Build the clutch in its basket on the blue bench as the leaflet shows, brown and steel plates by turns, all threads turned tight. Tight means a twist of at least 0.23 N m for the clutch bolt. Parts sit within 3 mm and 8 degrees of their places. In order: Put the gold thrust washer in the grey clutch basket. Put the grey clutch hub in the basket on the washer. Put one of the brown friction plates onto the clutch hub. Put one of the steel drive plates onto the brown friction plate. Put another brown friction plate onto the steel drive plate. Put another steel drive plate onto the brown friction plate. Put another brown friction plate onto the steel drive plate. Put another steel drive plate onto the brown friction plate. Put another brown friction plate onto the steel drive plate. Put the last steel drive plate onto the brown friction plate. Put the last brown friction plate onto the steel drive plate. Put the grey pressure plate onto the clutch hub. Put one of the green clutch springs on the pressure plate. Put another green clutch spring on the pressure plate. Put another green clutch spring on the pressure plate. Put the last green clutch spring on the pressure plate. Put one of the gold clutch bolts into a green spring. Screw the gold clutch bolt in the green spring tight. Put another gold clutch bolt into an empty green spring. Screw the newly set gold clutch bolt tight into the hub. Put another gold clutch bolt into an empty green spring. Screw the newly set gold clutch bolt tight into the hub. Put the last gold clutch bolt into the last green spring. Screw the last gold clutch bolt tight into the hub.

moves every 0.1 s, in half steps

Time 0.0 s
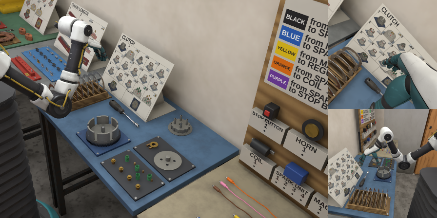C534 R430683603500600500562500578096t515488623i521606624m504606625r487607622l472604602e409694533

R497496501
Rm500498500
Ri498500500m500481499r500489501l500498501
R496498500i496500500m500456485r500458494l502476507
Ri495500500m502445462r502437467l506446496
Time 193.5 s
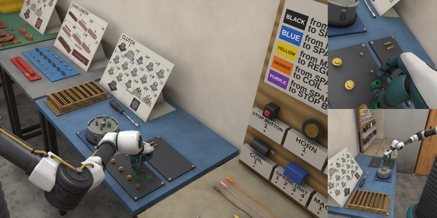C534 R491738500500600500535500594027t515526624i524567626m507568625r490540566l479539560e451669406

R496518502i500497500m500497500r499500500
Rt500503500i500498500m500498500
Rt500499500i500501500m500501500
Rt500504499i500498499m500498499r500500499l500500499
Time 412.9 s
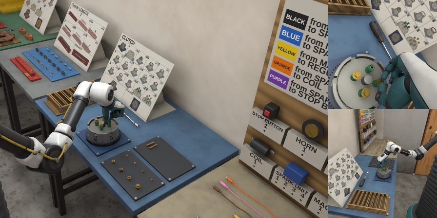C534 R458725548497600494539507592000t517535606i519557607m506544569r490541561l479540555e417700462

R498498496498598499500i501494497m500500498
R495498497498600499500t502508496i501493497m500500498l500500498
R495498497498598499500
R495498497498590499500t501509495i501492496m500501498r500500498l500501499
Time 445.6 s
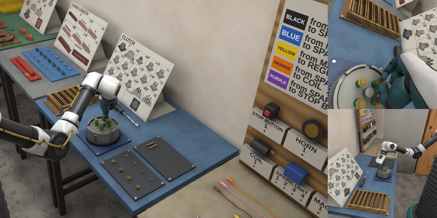C534 R452724556501600492487508599000t517536606i519556608m506543568r490542560l479540554e419693472

R498498496502618501500
R496498495501618498500t502509495i502491495m500501498r500501498l500501498
R496498495501616498500
R493498496500616500500t502511494i501490494m500500498r500501498
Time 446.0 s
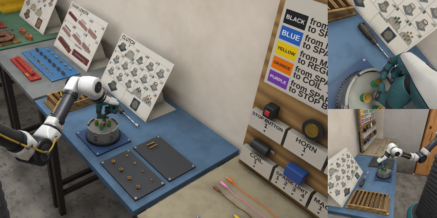C534 R453724555495600495565507576000t518536607i521556608m506545565r490543558l478541552e405700472

R493498496498618499500i500489493l500500499
R494498498498618499500
R493498500499616497500
R493498500499616497500m500501499r499501499
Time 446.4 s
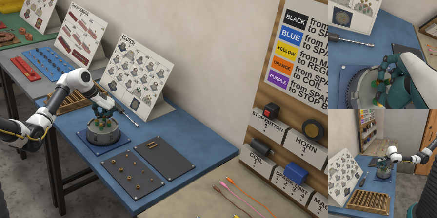C534 R452724555493600500600507502000t517536607i525554608m506544564r490543557l478541552e396695482

R493498500499604497500
R496498500498580499500
R496498500500550500500t502505497i496492495
R496498500500522500500t500499500i500501500m500499501r501499500
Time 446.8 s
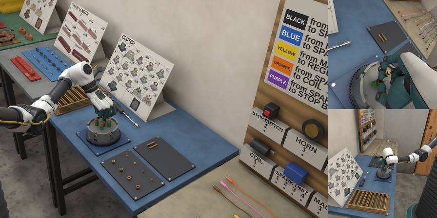C534 R451724555494600504588507454000t517535607i525554608m506545563r490543556l478541551e396685493

Rt500498500i501502500
Rt500496500i502505500
Ri502504500
R498494499t500498500i499505500m500500503r500499502l500499502
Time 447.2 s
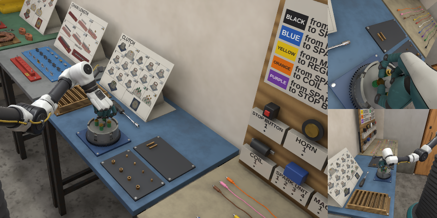C534 R451725555494600503588507453005t517531606i527558607m506544564r491542557l478541551e396684493

Rt501500500i496504501m500500506r500498506l500499503
Ri494503501m500499507
Ri495501500m500500506l501499505
Rm500500504r499500502
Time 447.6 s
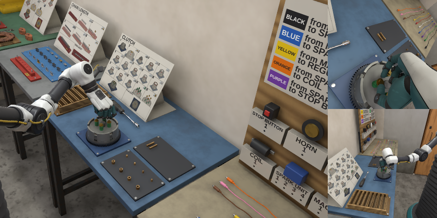C534 R451724555494600503588507453006t518532606i520562608m506544572r491540562l479540556e397684493

Ri498500500r499500502l501499504
Ri498500500r500500502l500500502
Rm500500501r500500502
R498496499500480500500r500500502l500500501
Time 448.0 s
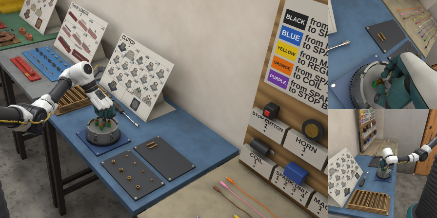C534 R451724555494600503588507454006t518532606i518562608m506544574r490540565l479539559e397684493

R498498499500450500500
R498498499500422500500
R500496500500406500500
R500496500500398500500
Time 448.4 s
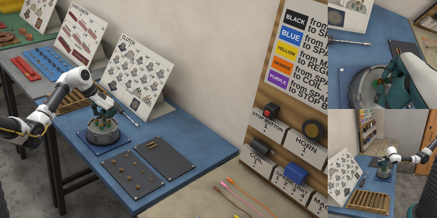C534 R452724555493600499599507511006t518532606i518562608m506544574r490540566l479539560e396693485

R500498500500396500500
R499496502500398500500
R499496502500396500500
R498496503502394501500
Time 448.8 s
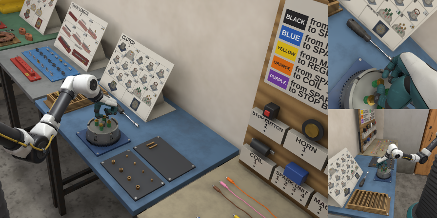C534 R452725556496600493565508576006t518532606i518562608m506544574r490540566l479539560e402699474

R496496502502396501500t500501500i500499500
R496496502502396501500t500505500i501495500
R497496501502396501500
R497496501501404503500i501495500
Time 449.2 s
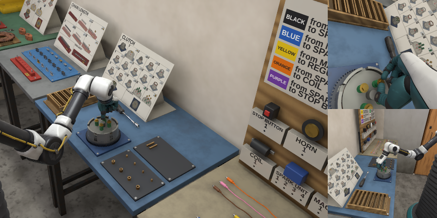C534 R452724556501600493495507600001t518535607i519558608m506544574r490540566l479539560e415697470

R497496501499416502500t499498500i500495500
R496496500499450502500i500499500
R496496500501494503500t500502498i500497498m500500499r500500499l500500499
R498498496500544500500i501497497m500500497r500500497l501500497
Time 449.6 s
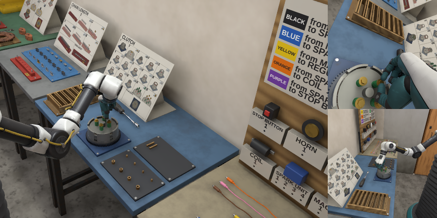C534 R452724557502600493472508596000t517534606i519555608m506544574r490540565l478539559e420692472

R499496494500586500500t501504498
R499498494500608500500t501504498i501496498m500500497r500500497
R499498494500618500500t501505498i501494498m500500497r500501498l500501498
R496498495498618499500m500500497r500501498
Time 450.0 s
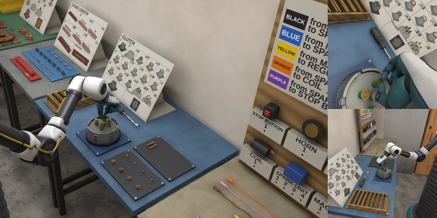C534 R452724556496600494547507588000t517535606i519556608m506544570r490541562l479540556e409699470

R496498495499618497500t501506498i501493497m500500497r500501498l500501498
R494500494499618497500t501507497i501493496r500501498
R493500496498618499500t501507496i501492495m500500498r500501498l500501498
R493500496498618499500
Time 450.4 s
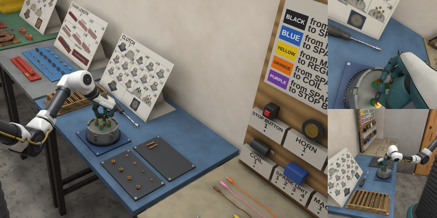C534 R452724555493600498597508522000t518535606i520556608m506544567r490542560l478541554e397697479

R492500497498616499500t501509496i501491495m500500498r500500498
R492498497498602499500
R494498498498582499500t501509495i501490494m500501498l500500499
R496498500498528499500t501505497i500495497m500501500
